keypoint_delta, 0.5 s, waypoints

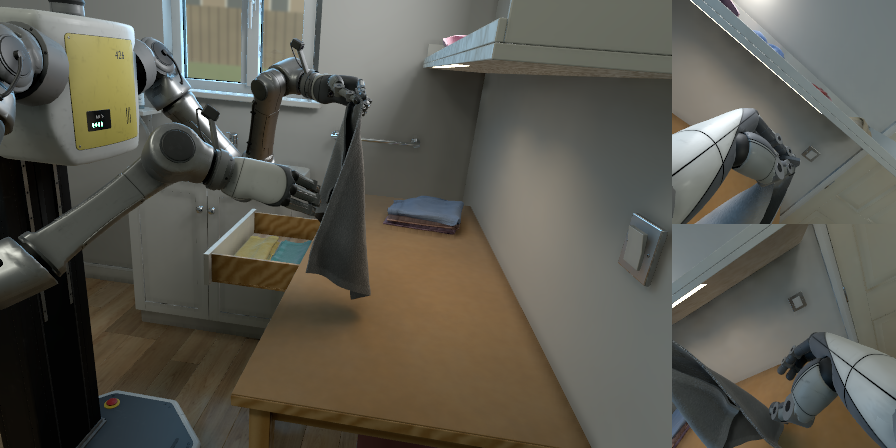R -51 223 794, 41 45 79, 89 0 -46, 43, tips 14 22 134, 25 80 136, 6 81 135, -12 81 131. L 56 66 996, 32 24 -92, -95 3 -32, 0, tips 17 -43 134, 26 -54 136, 3 -51 135, -12 -51 131. Base. Camera 1363, 3 33 94, 100 -8 0

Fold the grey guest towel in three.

R493494516506491504512491495t500500500m500500500r500500500 L505503494521468500520469504t504466483i494520490m503510494r500499500 B500500500
